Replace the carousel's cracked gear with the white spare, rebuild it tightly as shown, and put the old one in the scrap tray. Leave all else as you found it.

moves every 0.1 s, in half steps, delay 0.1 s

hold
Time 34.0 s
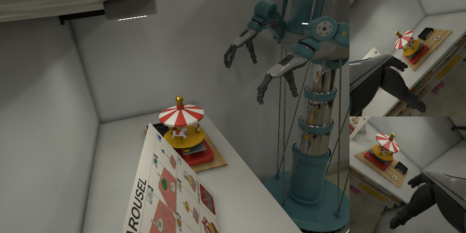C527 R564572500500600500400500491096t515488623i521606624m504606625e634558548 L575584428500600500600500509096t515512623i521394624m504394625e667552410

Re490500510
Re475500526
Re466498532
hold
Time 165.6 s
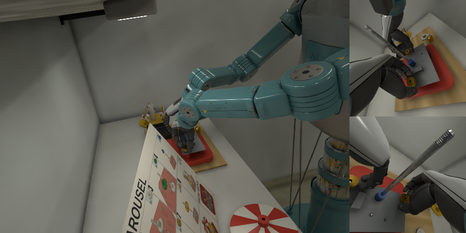C527 R489617450499600500402499521031t516524625i524570625m507570625e566578497 L495617420501600500550500413032t515477624i524430625m506430626e560552357

hold
Rt499502500 Lt501499500m500501500
Rt499508500i500495500m500494500 Lt501493500i500506500m500507500
Rt500512500i500489500m500489500 L500500500500498500500t500488500i500511500m500512500
R500500500500498500500t500506500i500489500m500488500 Lt500488500i500512500m500511500
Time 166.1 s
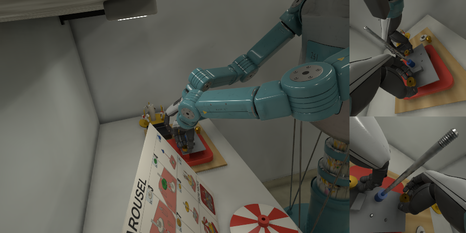C527 R489617450500600500402500522027t515526625i524569625m507569625e566577496 L495617420500600500549500413028t515475624i524432625m506432626e561552357

R499500501500494500500t500502499i500501500m500501500 L500500500500494500500t500498499i499499500m500500499
R500502500500470500500t501507497i499502499m499500498 L500502500499470499500t501494497i499499498m500500497
R501502501500446500500t501512496i499500499m499498497 L501502499499446499500t502489496i498501498m500502497
R500500503500434500500t501513496i499497499 L500500500500434500500e503500480
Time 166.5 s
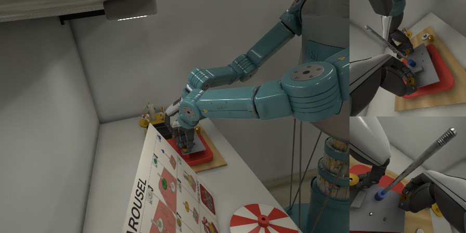C527 R489618450500600500401500512020t515529625i524564625m507565626e566577498 L495618420501600499557499418020t515471625i524436625m506436625e561551356

R499500501500428500500t499512497i499495499m500495498 L500498503500428500500i499506499m500506498
R497498500499422501500 L499498501501422501500
R497498500497418500500t498511497 L499498501501418501500
R499500501499414499500 L499498501501412501500t501490497
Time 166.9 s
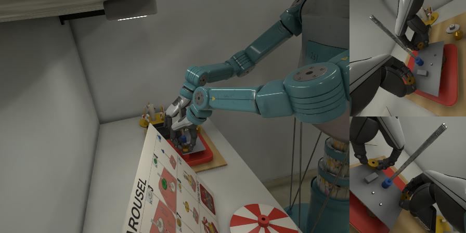C527 R489618450500600501408500462018t516531624i523564625m506564625e566574507 L495618420501600499590499456019t515470624i524436625m506436625e561552354

R497500500499408499500 L499498501500408500500
R497500500499406499500 L499498501500406500500e497508578
R497500500499408501500 L497498500500408500500
R497498500499414501500 L499498499500414500500
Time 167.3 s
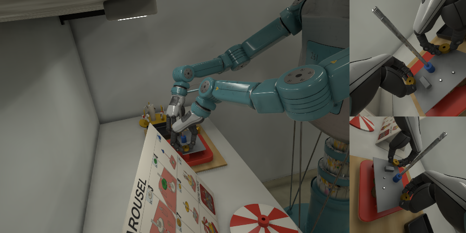C527 R489618451501600501450501414018t515531624i523564625m506564625e560567507 L495618420500600501598499520019t514470624i524437625m506437625e561555365

R499498499497444500500 L500498500499444499500
L501498499497476500500
R500498497500496500500 Lt503491498i500502499m500504499
Lt503493498m500503499
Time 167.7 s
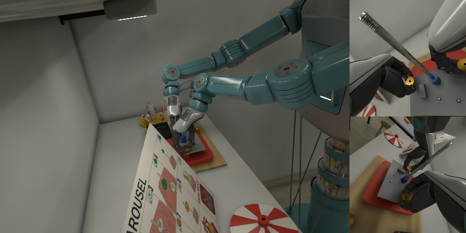C527 R489618451500600500488500401018t515531624i523564625m506564625e555561498 L495617420500600501582500558019t514471624i523437625m506437625e562555378

Rt499509498i500497499m500496499
Rt499510497m500495499
Rt499511497 Lt501493499
L499498499
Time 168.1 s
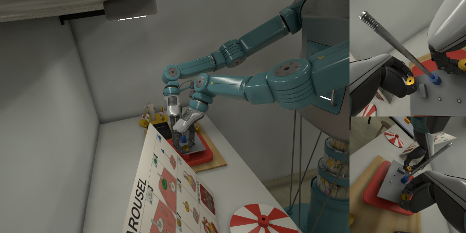C527 R489618451500600500488500401018t515531624i524563625m506564625e554561498 L495617420500600500582500558019t516471624i524437625m507437625e562556379

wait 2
Rt499509497m500496498 Lt501494498
R499500499500506500500t499503499i500499499m500499499 L500498500500508500500t500498500i500501500m500501500
R499500499500536500500t500499500i500501500m500501500 L499498499500538500500t500501500i500499500m500499500
R499500499500568500500t500499500i500502500 L499498499500568500500t500501500e493494424
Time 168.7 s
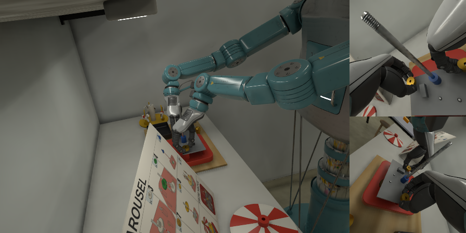C527 R489618451500600500484500401019t515530624i524563625m506564625e555561498 L495617420500600500585500553020t515472625i524436625m507437625e562555378

R501500499500586500500t500499500i500502500m500502500e546550553 L500500500501586499500t500501500i500498500m500498500
R501500499500594500500t500498500i500503500m500503500 L500500500501594499500t500502500i500497500m500497500
R500500500499596501500t500495500i500505500m500505500 L501502499501596499500t500504500i500496500m500496500
R500498500499592501500i500503501m500503501 L503500500500592500500e501478445
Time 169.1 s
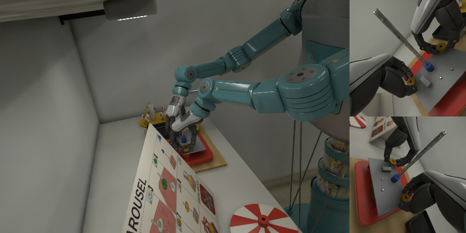C527 R489618450500600501429501430024t515528625i524566625m506567625e563570508 L495617420500600500600500494025t516474625i524434625m507434625e561554361

R500500500500586500500i500502501m500502500e521534473 L503500500500586500500t500502500m500497500
R499500499500582500500 L500500500501582499500i500499500
R500502500500576500500 L499500499501576499500i500499500
R499502501500572500500 L496498499503570500500
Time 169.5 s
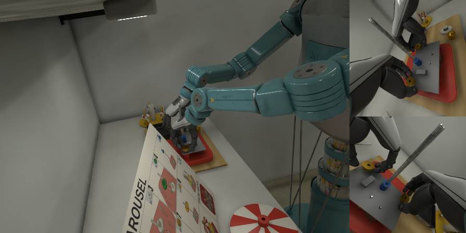C527 R489617450500600500401500484031t515524624i524569626m506570625e567577504 L495617420501600499577499437031t515477625i524431625m507431625e561550353

R500500500501566499500 L499500501503564500500
R500502500503542500500 L500500500501542501500
L501500501
R501502501
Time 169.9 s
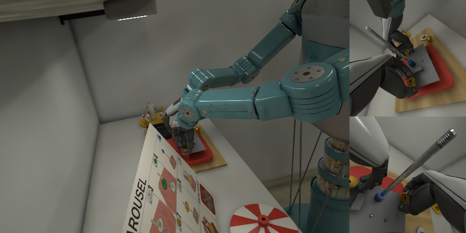C527 R488617450500600500402500522031t515524624i524569626m506570625e567579494 L495617420500600500549500413031t515477625i524431625m507431625e561552357

hold
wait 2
L500502500
hold
hold
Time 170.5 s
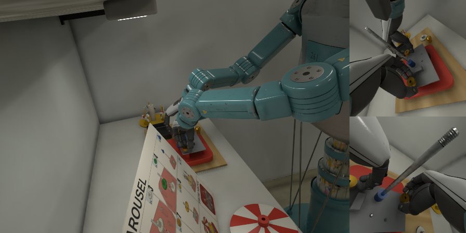C527 R489617450500600500402500522031t515524624i524569626m506570625e567579494 L495617420500600500549500413031t515477625i524431625m507431625e561552357

hold
Rt500507500i500493500m500495500 Lt500493500i500504500m500505500
Rt500512500i500487500m500489500 Lt500488500i500510500m500511500
R499498499500498500500t500512500i500493500m500488500 Lt500488500i500511500m500512500
R499498499500494500500t500499500m500495500 L500500500500494500500t500498499i500499500m500499500
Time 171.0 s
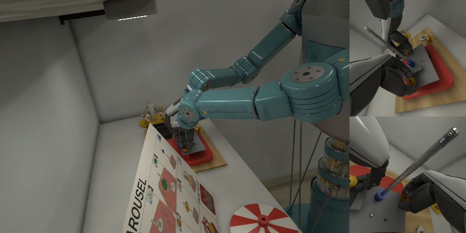C527 R489617450500600500402500521019t515529625i525563627m506564626e567579494 L495617420500600500549500413020t515471625i524436625m507437626e561553357

R500500500499472499500t501505498i499495498m500499498 L500502500499470499500t501494497i499498499m499499498
R501502499499446499500t501511497i499493498m500498498 L501502499499446499500t501489495i499500498m499501497
R501500499500432500500t501516495i499492497m500496497e499486555 L501500501500434500500i499503499m500504498e505506480
R500500500500424500500m500495498 L501498504501426501500t501490497i499505499m500505498e513530496
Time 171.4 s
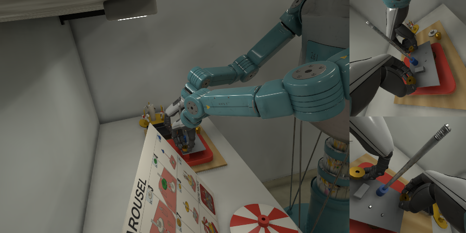C527 R489617450500600500400500495018t515529625i525562626m506564625e567578499 L495618420501600499570499429019t515469624i524435625m506435625e561551354

R500500500500416500500t501513496i498492498 L500498503501414501500
R500498500497412500500 L499498501501408501500t503490498
R500498500499408499500 L499498501501406501500
R500500500499406499500 L499498501500406500500
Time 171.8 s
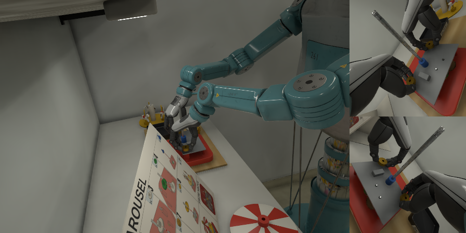C527 R489617450500600501421500438018t514530624i524562626m507564625e565573508 L495618420500600500598500482019t514470624i524436625m506436624e563556356

R500500500500408500500 L499498501500406500500e495504582
R499500501500410500500 L499498501500408500500e494488592
R500498500500422500500 L499498501500422500500
R500498500499454499500 L500498500497454500500e501486557
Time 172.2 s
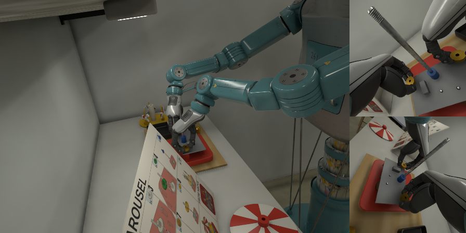C527 R488617451500600501476500403018t515530624i524562626m507563625e558564503 L495618420500600501589500546019t515470624i524436625m506436624e562557372

R501498499500484500500 L501498499
hold
Lt502492498i500503499m500503499
Lt502493498i500502499
